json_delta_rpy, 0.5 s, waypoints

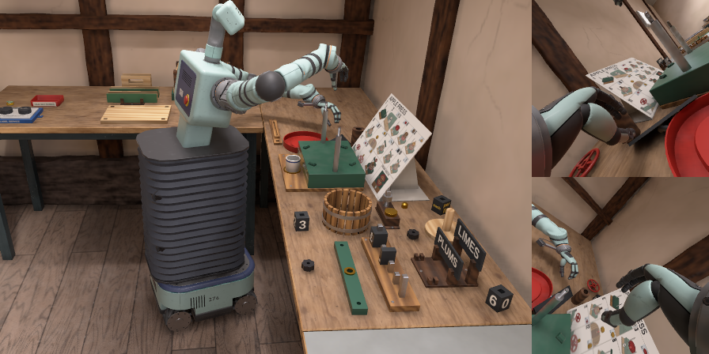R 477 -295 1130, 28 18 -94, 79 52 34, 47, tips 13 10 104, 18 69 106, 3 70 105. L 605 -63 871, 6 -62 -78, -36 72 -60, 27, tips 13 -19 104, 18 -59 105, 4 -59 105. Base. Camera -481 -1876 1689, 35 81 -47, 93 -38 3

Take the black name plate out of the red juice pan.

{"right": {"position": {"x": -2.6, "y": 0.5, "z": 1.5}, "rotation": {"roll": -0.1, "pitch": -0.2, "yaw": 0.0}, "thumb": {"thumb_x": -0.2, "thumb_y": -0.8, "thumb_z": 0.1}, "index": {"index_x": 0.0, "index_y": 0.6, "index_z": 0.2}, "middle": {"middle_x": 0.5, "middle_y": 0.3, "middle_z": 0.4}}, "left": {"position": {"x": -5.4, "y": -12.0, "z": -16.3}, "rotation": {"roll": 0.1, "pitch": -0.4, "yaw": 0.7}, "grip": 0.33, "thumb": {"thumb_x": -0.2, "thumb_y": 0.2, "thumb_z": 0.3}, "index": {"index_x": 0.0, "index_y": 0.7, "index_z": 0.1}, "middle": {"middle_x": 0.0, "middle_y": 0.6, "middle_z": 0.4}}, "base": {"forward": -0.3, "left": 0.1, "turn_left": 0.0}}
